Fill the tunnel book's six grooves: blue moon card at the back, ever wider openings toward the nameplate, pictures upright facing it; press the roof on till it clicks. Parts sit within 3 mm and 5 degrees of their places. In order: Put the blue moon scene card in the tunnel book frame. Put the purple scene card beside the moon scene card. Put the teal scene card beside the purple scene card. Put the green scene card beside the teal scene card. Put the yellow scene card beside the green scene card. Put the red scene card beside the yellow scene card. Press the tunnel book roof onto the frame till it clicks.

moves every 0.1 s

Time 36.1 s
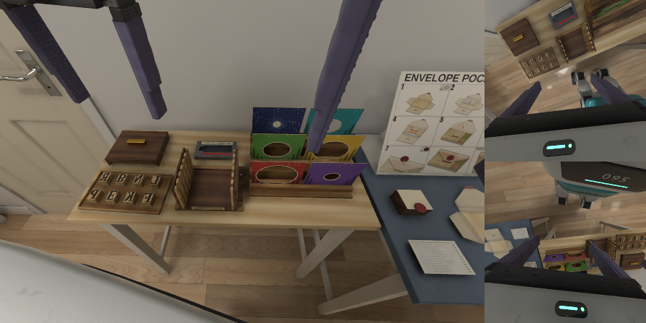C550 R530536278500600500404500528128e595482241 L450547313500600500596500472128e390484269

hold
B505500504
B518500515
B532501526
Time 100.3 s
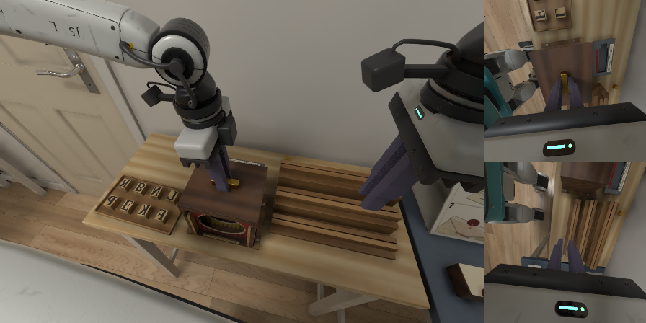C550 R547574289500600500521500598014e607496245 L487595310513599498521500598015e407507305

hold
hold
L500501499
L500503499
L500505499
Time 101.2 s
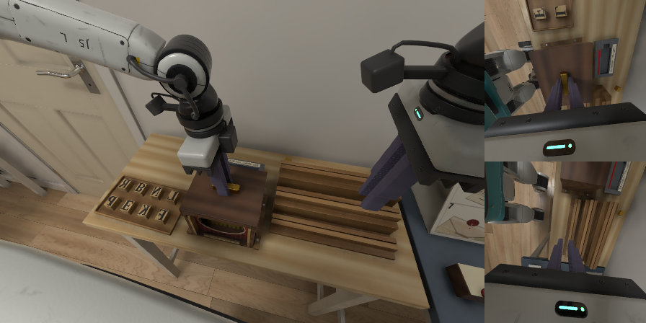C550 R547574289500600500522500598014e607496245 L488599310513599497521500598015e409506305

L499511500
L499516500
L499518499
L499519499
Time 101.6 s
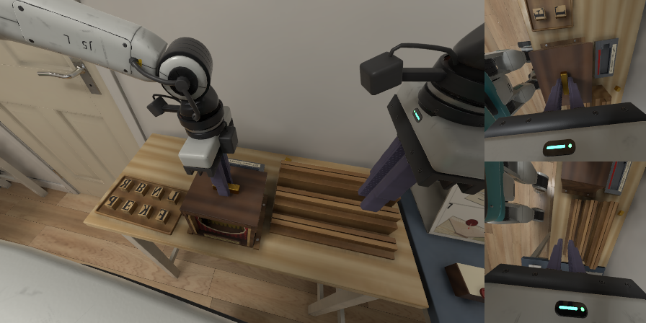C549 R547574290500600501521499598014e607496246 L488599311513599498521500598015e409507306

L499518499
L499512499
L499505500
L500500500
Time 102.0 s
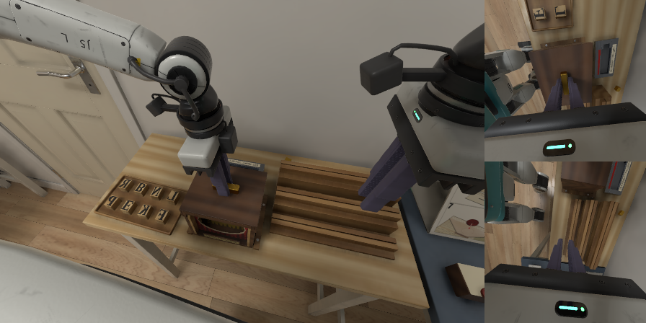C550 R547574289500600500521500598014e607496245 L487599310513599498521500598015e409506305

L500495499
L500494499
L500495500
hold
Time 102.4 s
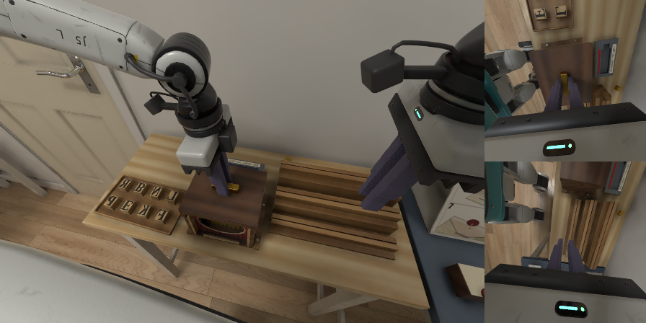C550 R547574289500600500521500598014e607496245 L487598310513599497521500598015e408505305

hold
hold
hold
L500501500
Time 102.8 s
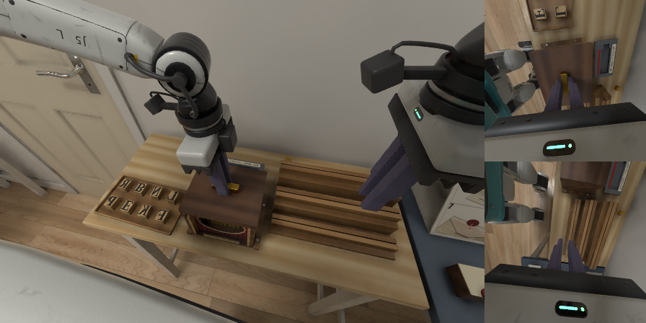C550 R547574289500600500521500598014e607496245 L487598310513599497521500598015e408505305

L500505500500500500525
hold
hold
hold
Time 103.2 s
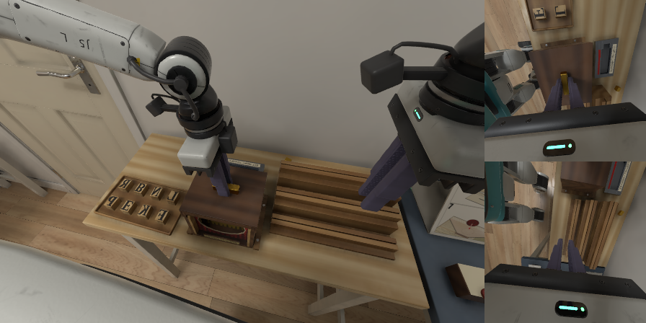C550 R547574289500600500521500598014e607496245 L488599310513599497521500598019e409506305

hold
hold
L500500500
L500494500
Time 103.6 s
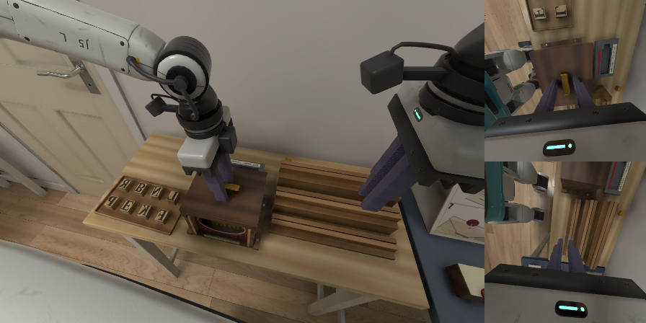C550 R547574289500600500521500598014e607496245 L487599310513599497521500598040e409506305

L499486501
L496474501
L493467502e487493489
L488467503e484497489
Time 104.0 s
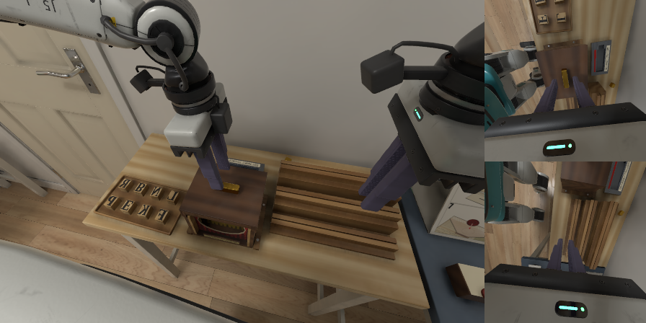C550 R547574289500600500521500598014e607496245 L485586311513599498521499598040e405503302

L483472504
L479478505
L476484505
L479490505
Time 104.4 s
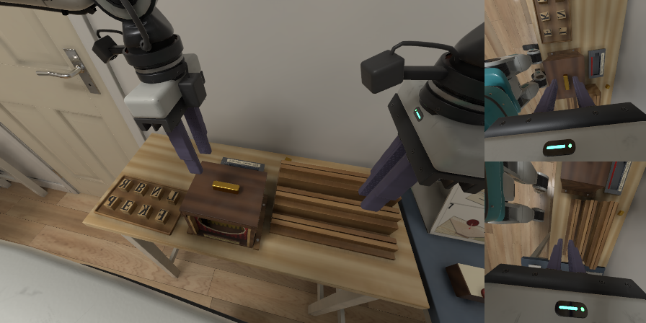C550 R547574289500600500521500598014e607496245 L475577313514599498521499598040e395503295

L486496503
L493499501
hold
hold
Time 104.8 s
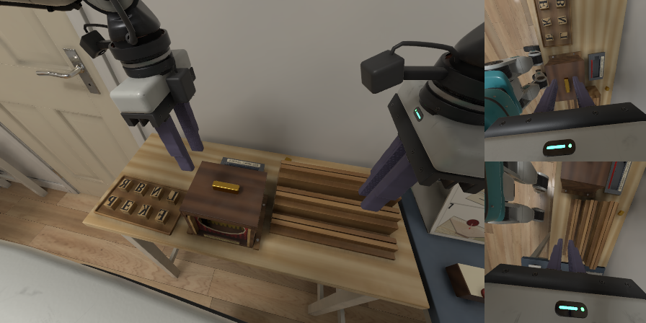C550 R547574289500600500522500598014e607496245 L473577313513599497521500598040e392504293

hold
hold
hold
hold
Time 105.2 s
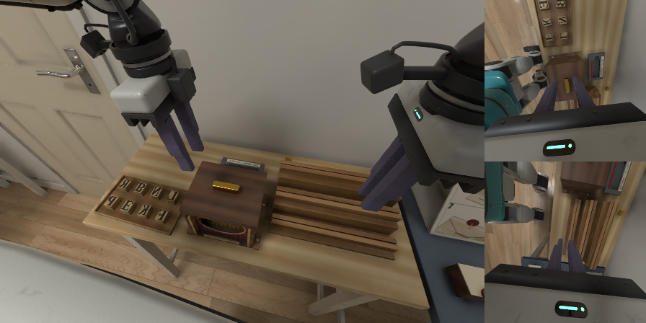C550 R547574289500600500521500598014e607496245 L473577313513599497521500598040e392504294

hold
hold
hold
hold
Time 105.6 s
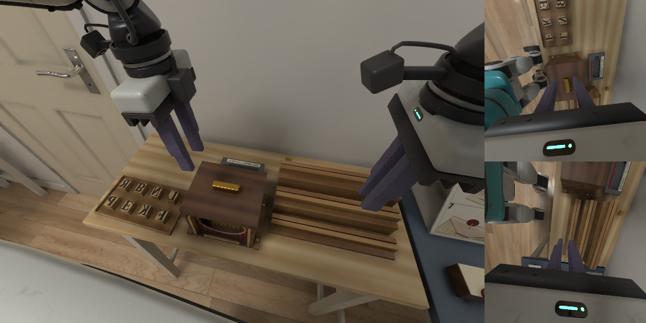C550 R547574289500600500521500598014e607496245 L473577313513599497521500598040e392504293

done
